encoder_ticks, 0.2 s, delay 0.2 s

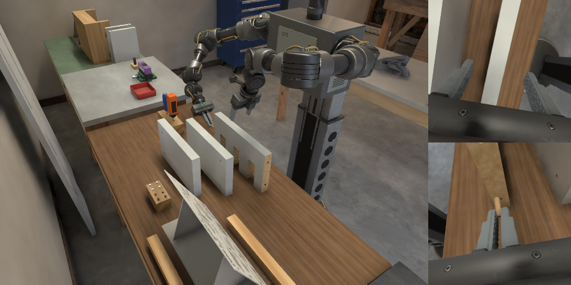R joints 49 63 -88 102 -30 24 32, 396 -246 95, 0 82 -57, 100 0 0, 6. L joints 102 15 -102 124 -58 -2 110, 397 6 281, 0 -34 -94, -100 -1 0, 74. Torso joints 806. Base. Camera 1052 893 937, -41 -70 -59, -86 52 -1
2606,2762,1050,3206,1704,2323,2411,6,3208,2215,890,3458,1391,2031,3295,74,806,0,0,2048

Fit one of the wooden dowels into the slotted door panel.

2601,2756,1049,3200,1708,2319,2407,0,3208,2215,890,3458,1391,2031,3295,74,806,0,0,2048
